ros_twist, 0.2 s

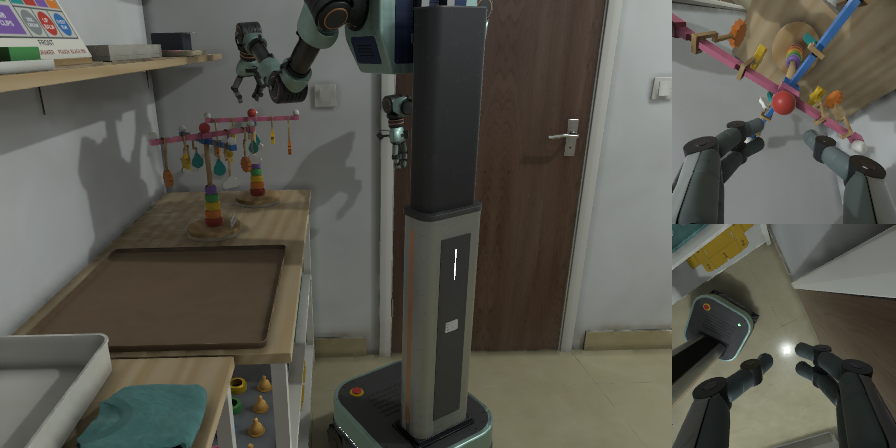R 467 -293 936, -9 -7 -99, 58 -82 0, 24, tips 0 -21 145, 12 20 146, -12 20 146. L 687 226 1212, 40 -7 -92, -8 99 -11, 42, tips 0 30 146, 12 -29 146, -12 -29 146. Base. Camera -1132 931 1390, 82 -48 -33, -51 -86 -2

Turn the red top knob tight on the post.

right_twist: {linear: {x: 0.000, y: 0.000, z: 0.000}, angular: {x: 0.00, y: 0.00, z: 0.00}}
right_gripper: {position: 0.024}
right_thumb: {thumb_x: 0.000, thumb_y: 0.000, thumb_z: 0.000}
right_index: {index_x: 0.000, index_y: 0.000, index_z: 0.000}
right_middle: {middle_x: 0.000, middle_y: 0.000, middle_z: 0.000}
left_twist: {linear: {x: -0.038, y: 0.023, z: 0.005}, angular: {x: 0.00, y: -0.98, z: -0.04}}
left_gripper: {position: 0.042}
left_thumb: {thumb_x: 0.000, thumb_y: 0.000, thumb_z: 0.000}
left_index: {index_x: 0.000, index_y: 0.000, index_z: 0.000}
left_middle: {middle_x: 0.000, middle_y: 0.000, middle_z: 0.000}
cmd_vel: {linear: {x: 0.000, y: 0.000}, angular: {z: 0.00}}
